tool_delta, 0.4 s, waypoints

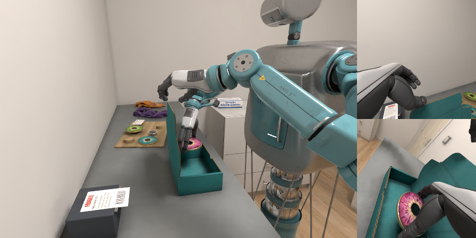R 30 343 711, -5 100 1, -41 -1 -91, 96, tips 15 -12 123, 21 100 124, 4 100 125. L -16 129 583, -37 67 65, 92 34 17, 31, tips 15 -24 124, 21 -70 125, 4 -70 125. Base. Camera 443, -1 32 95, 100 3 0

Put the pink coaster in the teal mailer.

R544565513501506500485t500523504i498484502m500490500 L500500500500500500501t500500500i500500500m500500500 B500500500
